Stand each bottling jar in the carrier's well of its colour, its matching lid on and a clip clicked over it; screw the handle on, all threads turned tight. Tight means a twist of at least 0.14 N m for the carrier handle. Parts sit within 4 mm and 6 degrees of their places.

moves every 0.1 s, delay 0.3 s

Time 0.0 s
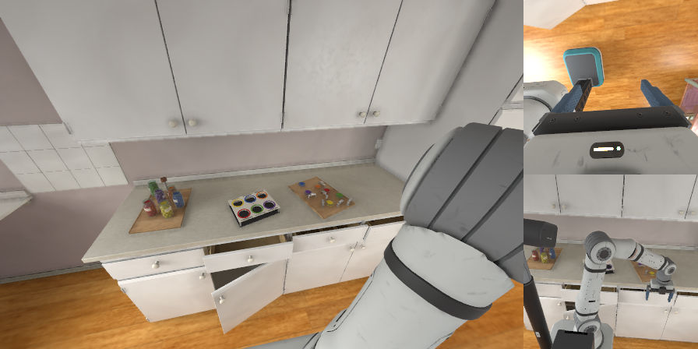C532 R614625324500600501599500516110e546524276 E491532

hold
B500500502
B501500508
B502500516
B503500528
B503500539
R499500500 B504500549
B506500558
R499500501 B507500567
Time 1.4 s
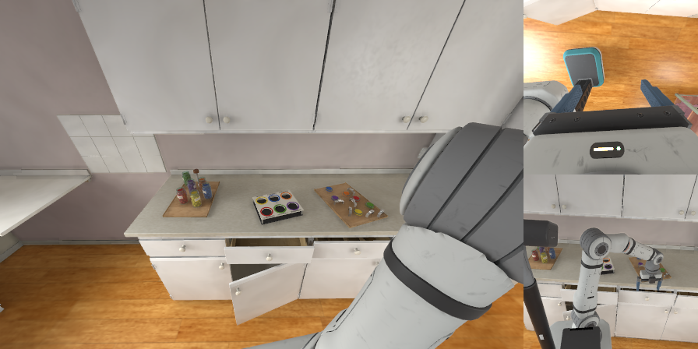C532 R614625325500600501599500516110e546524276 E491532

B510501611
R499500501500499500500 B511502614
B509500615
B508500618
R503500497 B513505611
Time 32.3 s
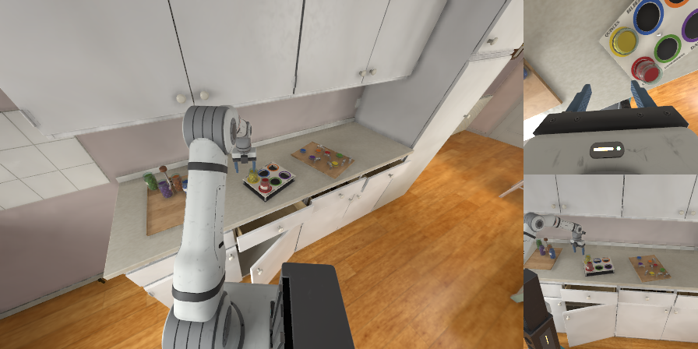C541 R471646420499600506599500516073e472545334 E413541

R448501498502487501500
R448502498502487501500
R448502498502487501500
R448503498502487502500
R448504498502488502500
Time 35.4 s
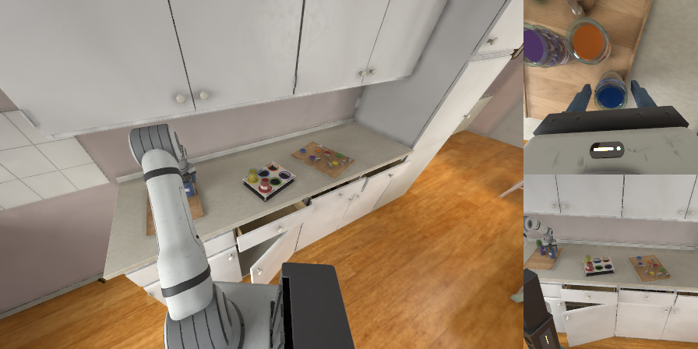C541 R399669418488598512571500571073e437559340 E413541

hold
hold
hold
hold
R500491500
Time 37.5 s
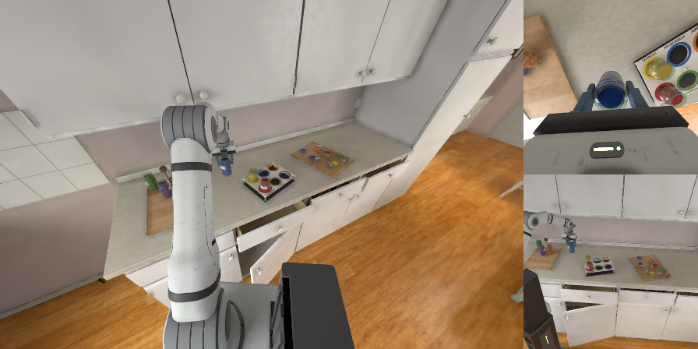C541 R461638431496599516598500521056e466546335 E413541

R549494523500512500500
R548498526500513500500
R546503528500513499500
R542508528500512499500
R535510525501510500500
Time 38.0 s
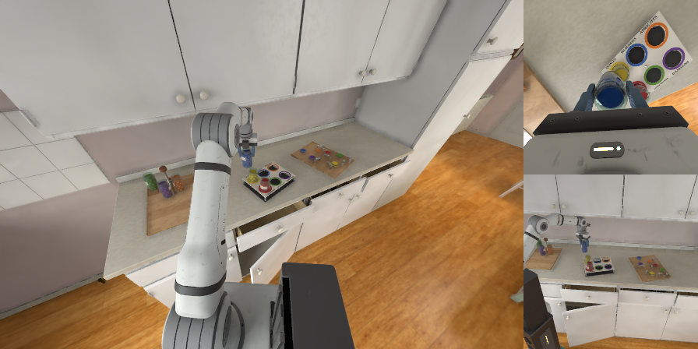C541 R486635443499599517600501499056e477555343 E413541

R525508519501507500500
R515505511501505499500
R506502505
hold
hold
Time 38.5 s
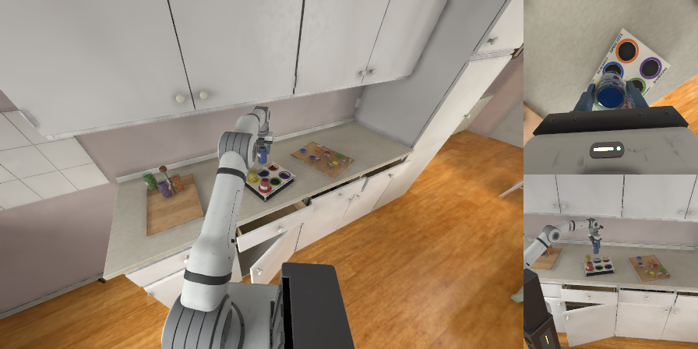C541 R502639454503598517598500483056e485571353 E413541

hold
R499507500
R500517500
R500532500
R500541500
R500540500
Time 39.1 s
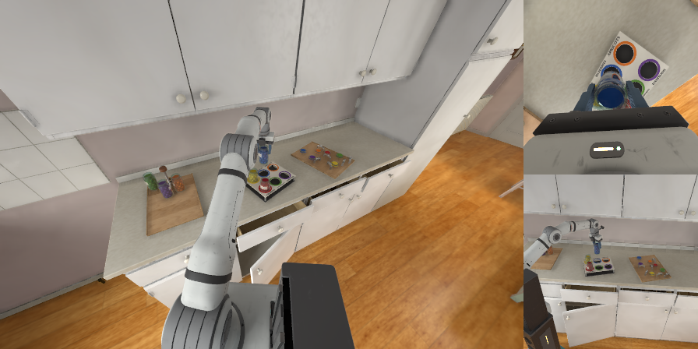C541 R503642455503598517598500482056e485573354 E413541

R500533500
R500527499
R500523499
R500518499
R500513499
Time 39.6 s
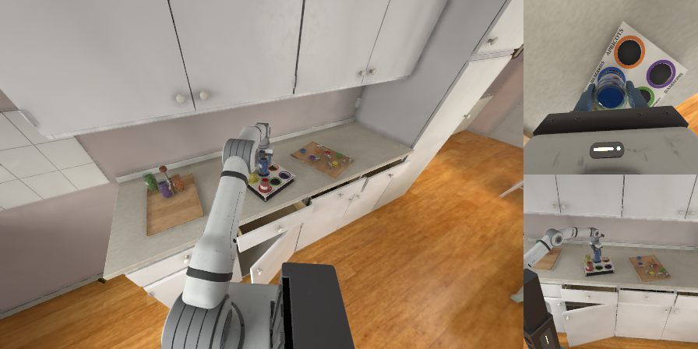C541 R503662455503598517598500482056e486579357 E413541

R500507500
hold
hold
hold
R499500499500500500515
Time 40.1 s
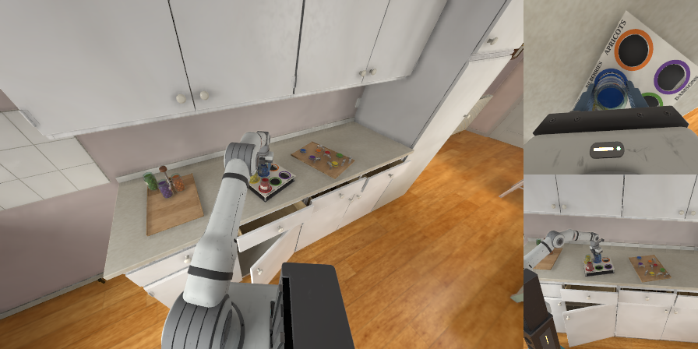C541 R503670455503598517598500482056e486582358 E413541

hold
hold
R500500500
hold
hold
hold
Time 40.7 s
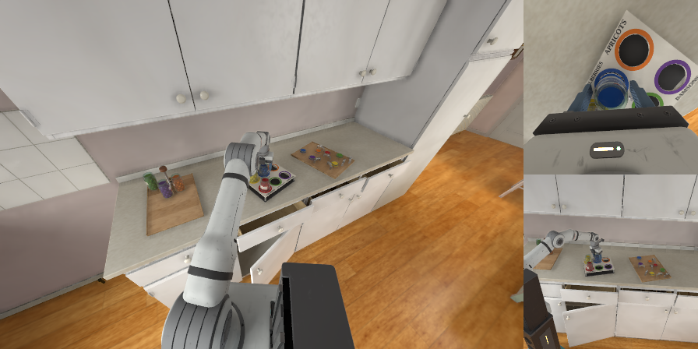C541 R503670455503598517598500482071e486582358 E413541

hold
R500491500
R500480500
R500466500
R497458499
R487459495
R474468490
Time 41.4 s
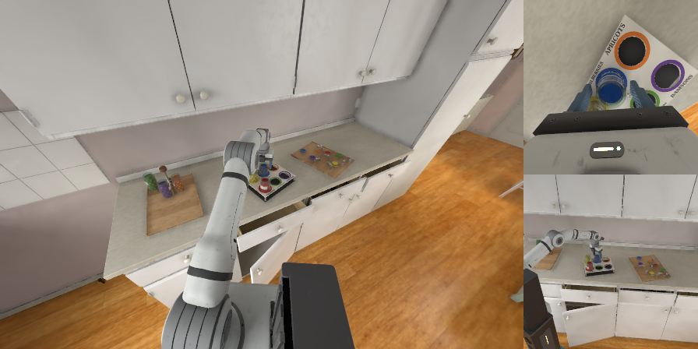C541 R503662455503598517598500482071e486578357 E413541

R461478485501500500500
R453487482
R449493480501500500500
R448497480
R449500480501500500500
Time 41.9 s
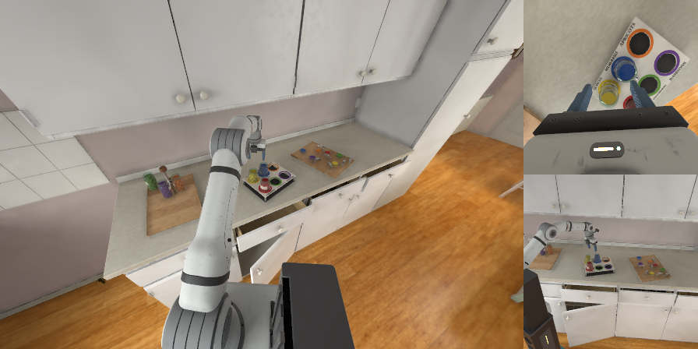C541 R487647449503598519598500482071e477563349 E413541

R449502480
R449503479
R449504480500501500500
R449504481501500500500
R448504481501500500500
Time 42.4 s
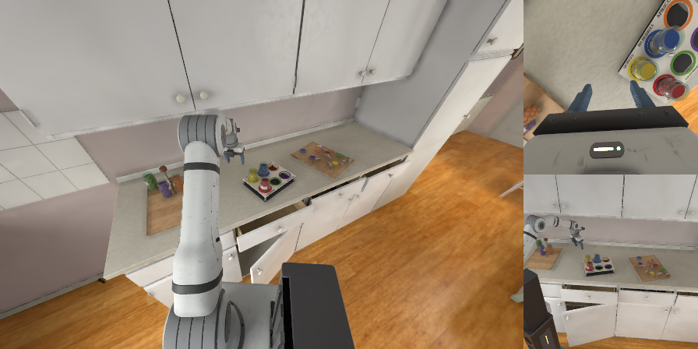C541 R459647438504598520598500482071e464552341 E413541

R448503481501500500500
R448503481
R448502482501500500500
R448502483
R447502483
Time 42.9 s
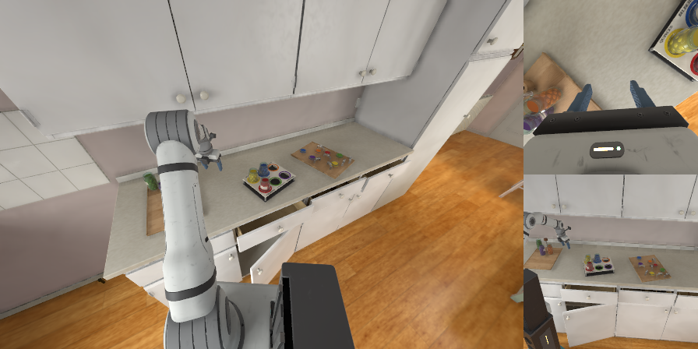C541 R428649426504597522598500482071e450548335 E413541

R447502485501500500500
R447500487
R447499488
R446502490501500500500
R446505494
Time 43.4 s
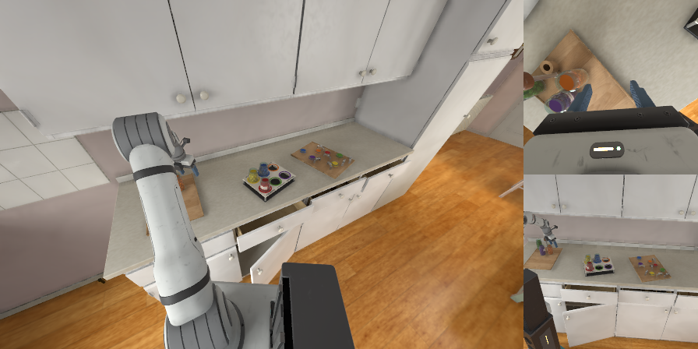C541 R399649418505597524598500481071e437550331 E413541

R450509498
R457512502501500500500
R470511504
R482508503
R492503502
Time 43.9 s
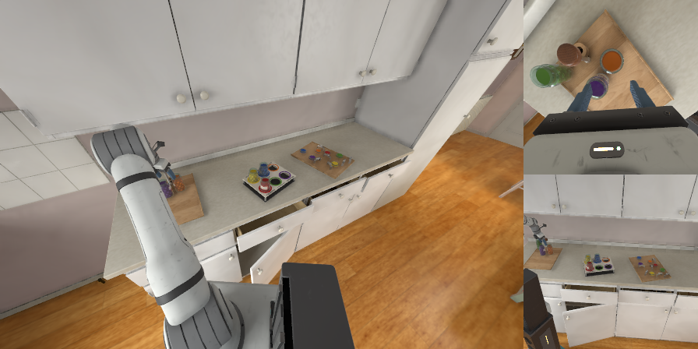C541 R374653415505597525598499481071e422560332 E413541

R498501501
hold
hold
hold
hold
hold
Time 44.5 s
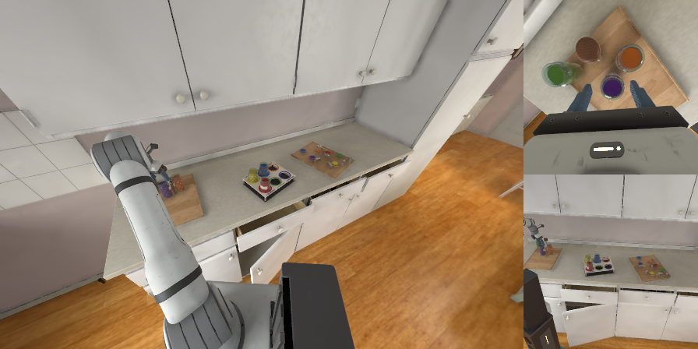C541 R369655416505597525598500481071e419564333 E413541

R501500500
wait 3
R500507500
R500515499
R501525499
R501529499
R501525500
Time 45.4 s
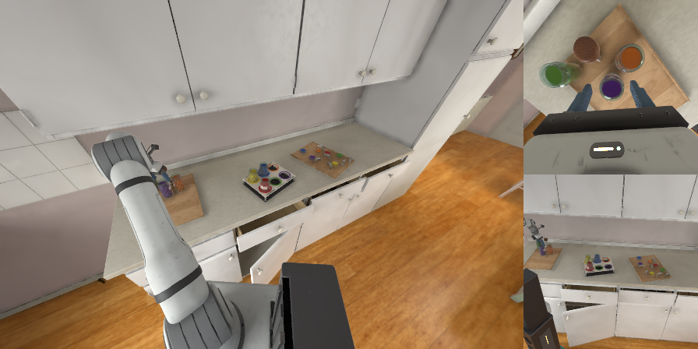C541 R369659416505597525598500481071e418565334 E413541

R500516500
R500507499
hold
R500500500
R500500500500500500477
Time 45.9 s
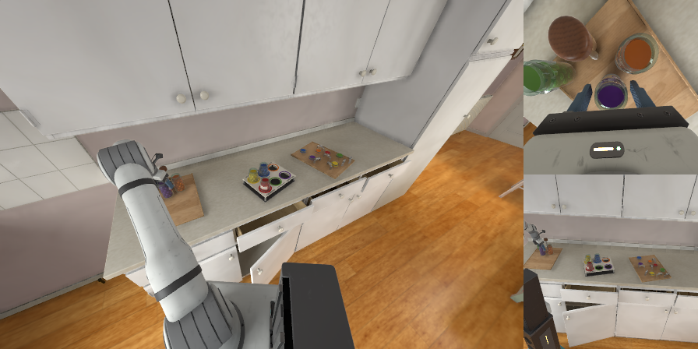C541 R370670416505597525598500481071e417569336 E413541

hold
hold
hold
hold
hold
hold
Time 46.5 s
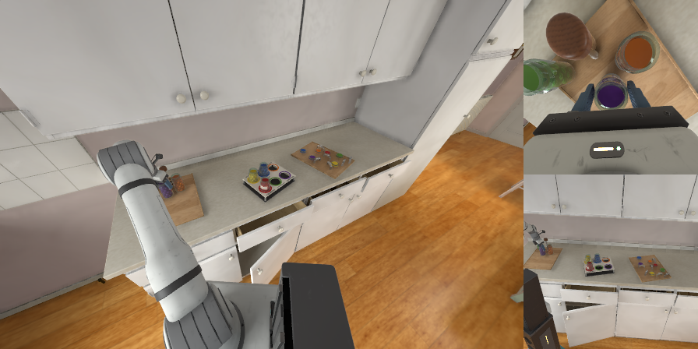C541 R369670416505597525598500481056e417569336 E413541

hold
R500491501
R501482499
R507471493
R515465484500501501500
R523467478500502501500
R531473476
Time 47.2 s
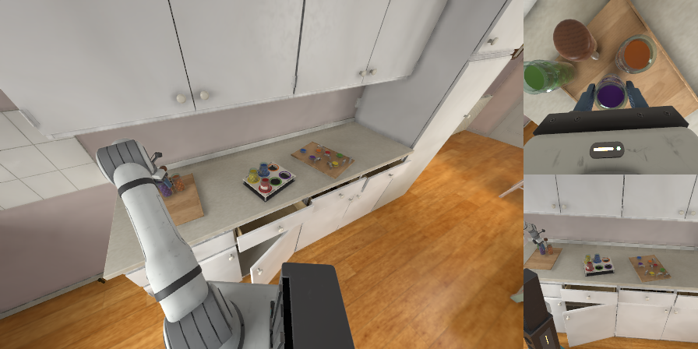C541 R370665415505597525598500481056e419565334 E413541

R539479483500501499500
R547482492500501499500
R551484501500502500500
R552486506
R552488509499501500500
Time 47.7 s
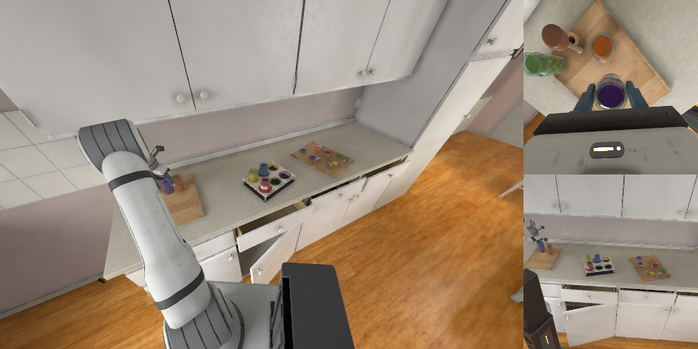C541 R389650406505597526598500479056e431546324 E413541

R551489510499502499500
R551488512
R551489513500501500500
R551490514500501500500
R551490514500502500500
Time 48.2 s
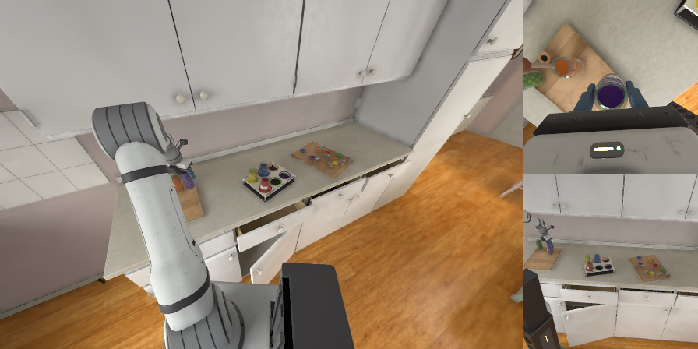C541 R417643411506597525597500476056e446539322 E413541

R550490515
R550490515
R550491516500501499500
R550491516500502499500
R550492516501502500500
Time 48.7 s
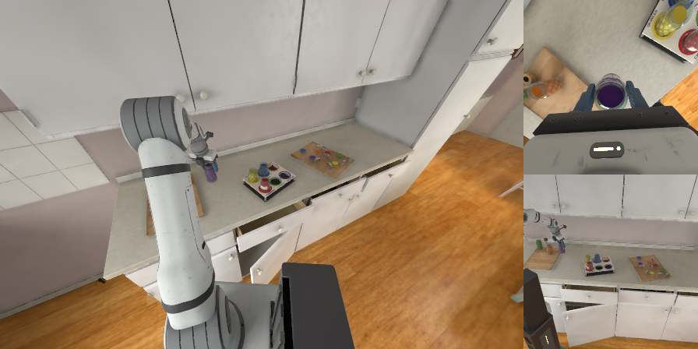C541 R442639418506597525597500474056e458538324 E413541

R550493516
R550494516500501500500
R550495517500502500500
R550495517
R550496517500501500500
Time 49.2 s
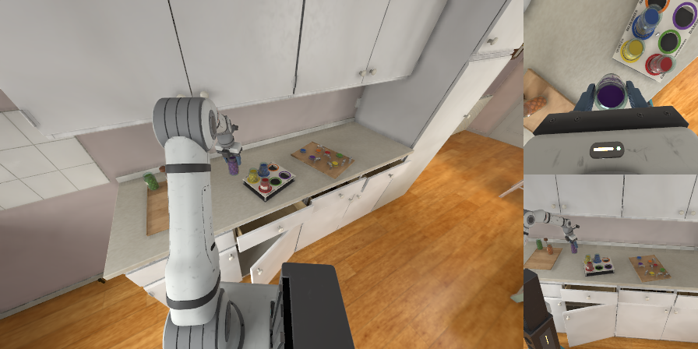C541 R472635428507597525596500472056e469540329 E413541

R551498517500502499500
R550500518
R550501518
R550502517500501500500
R550504518500502500500
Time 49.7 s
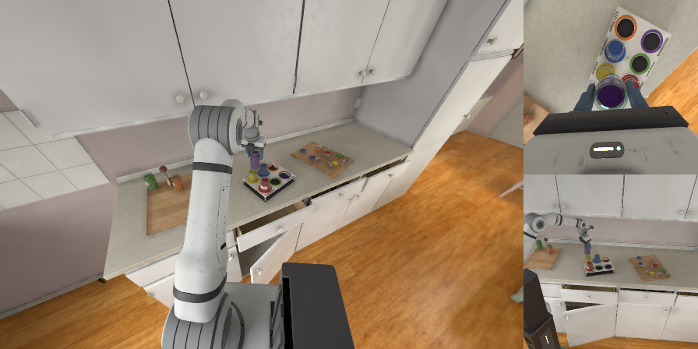C541 R497634437508597524595500469056e481548336 E413541

R548506518501502500500
R544508517
R539509515
R528507511500501500500
R517504507
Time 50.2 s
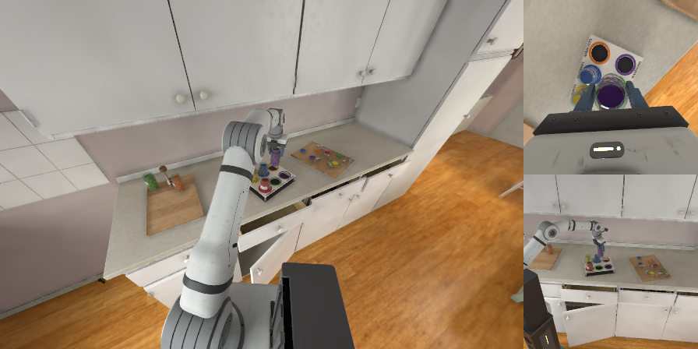C541 R524636447508597524594500467056e495564346 E413541

R506501503
hold
hold
hold
hold
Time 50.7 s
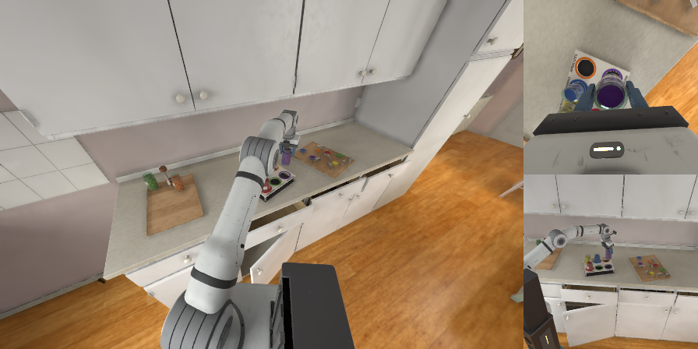C541 R535640451508597524594500466056e499573350 E413541

R499499499
hold
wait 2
R500506499
R500517499
R501532499
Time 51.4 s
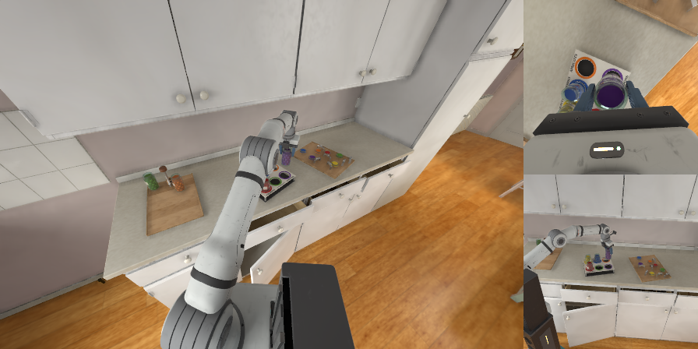C541 R535640451508597524594500466056e499572350 E413541

R501542499
R500540499
R499532499
R499526499
R500523500
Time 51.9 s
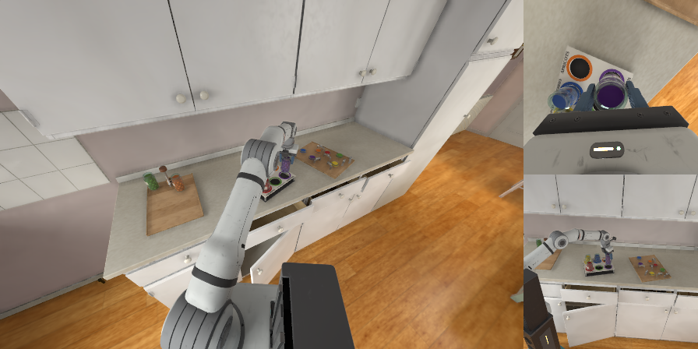C541 R535659451508597524594500466056e500577352 E413541

R500519500
R500514500
R500507499
hold
hold
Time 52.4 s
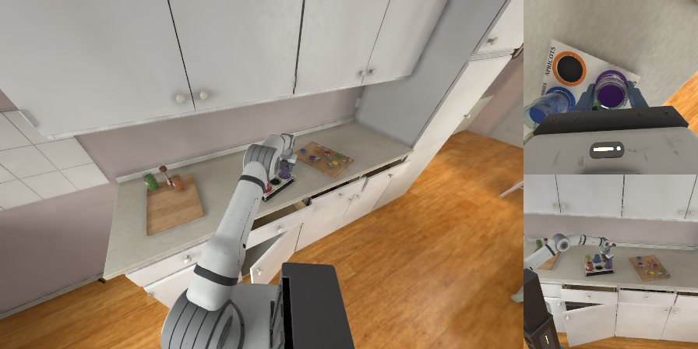C541 R535670451508597524594500466056e501582354 E413541

hold
R499500500500500500514
hold
hold
hold
hold
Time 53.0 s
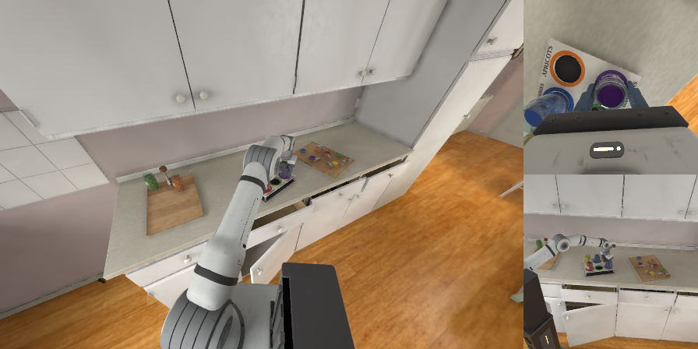C541 R535670451509597524594500466063e501582354 E413541

hold
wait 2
R500492500
R500482500
R500468500
R498459499500499500500
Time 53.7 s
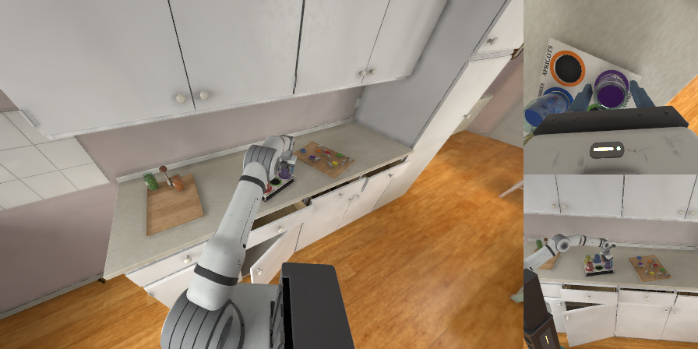C541 R535669451508597524594500466070e501581354 E413541

R489459498501495500500
R477465497501491499500
R463475497501488499500
R453483496502488500503
R449489494502488500500
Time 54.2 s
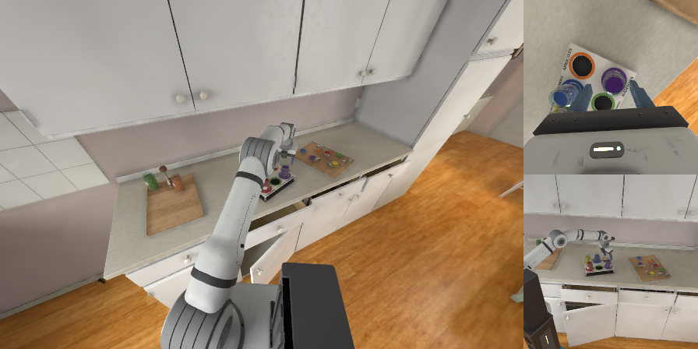C541 R528648450507596527597500475070e497570349 E413541

R447493493501489500500
R446497493501489500500
R447499494502490500500
R447500494502490500500
R447501494501490500500
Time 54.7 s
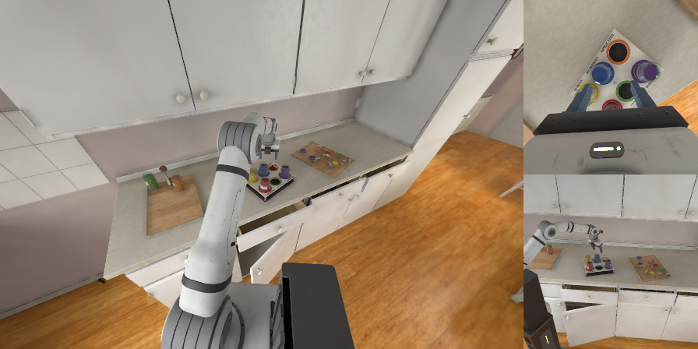C541 R500644447501595531600500497073e485557343 E413541

R447502493501490501500
R447501493501490501500
R447501493501490501500
R447501493502490501500
R447501493502490500500
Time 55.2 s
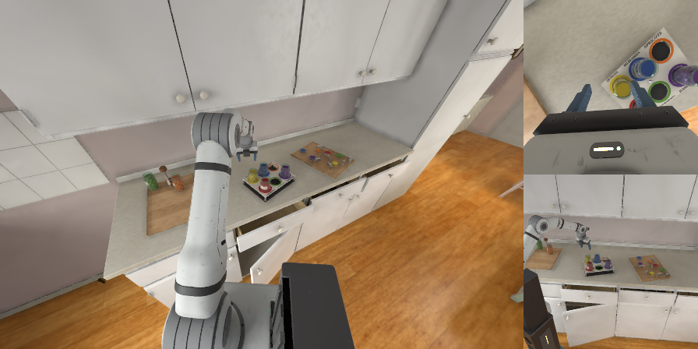C541 R474645443496594533599500513073e473551340 E413541

R447501492501490500500
R447501493501490501500
R447501492501490501500
R447501492502490501500
R447501492502490501500
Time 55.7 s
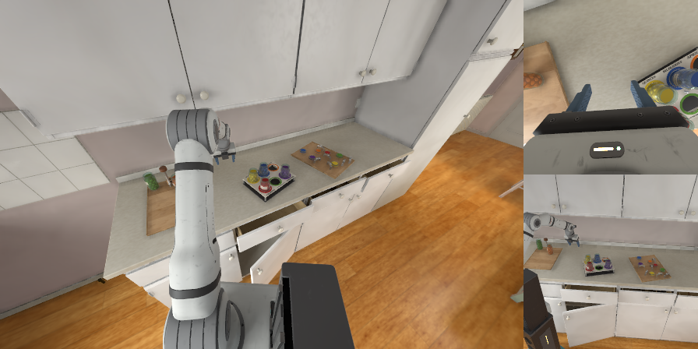C541 R442646439488593534594500534073e461548337 E413541

R447502492501490501500
R447502492501490501500
R447503492501490501500
R448505491501490501500
R448508491501490502500
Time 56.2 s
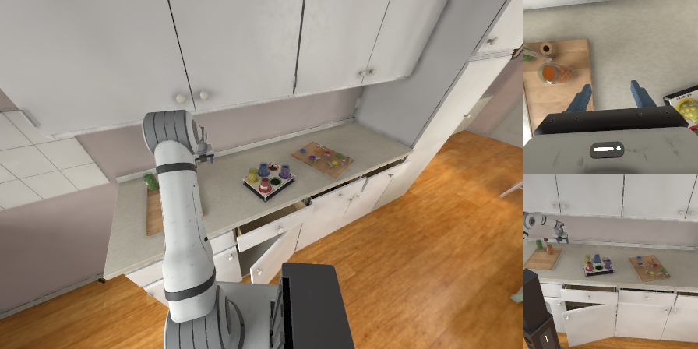C541 R413646434481592533586500551073e450549336 E413541

R449510492502490502500
R453513493502491501500
R460514494501492501500
R472511496500494501500
R484508498500496501500
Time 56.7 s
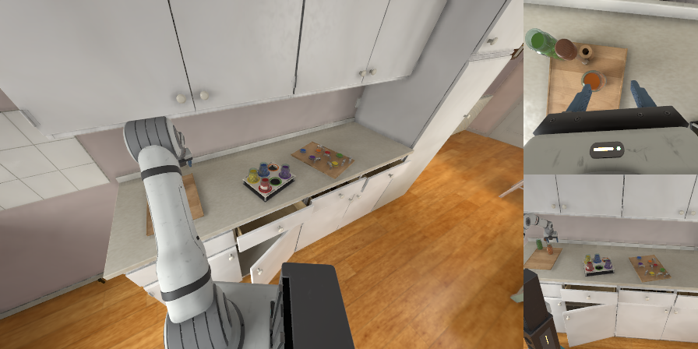C541 R386652430473591532576499565073e438554337 E413541

R493504499
hold
hold
hold
hold
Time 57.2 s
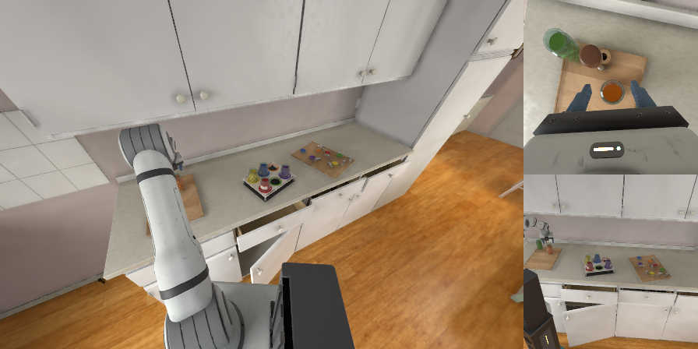C541 R379655429471591530573500569073e434558338 E413541

hold
R501500501
hold
R501500500
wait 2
R500507500
R500515500
R500525500
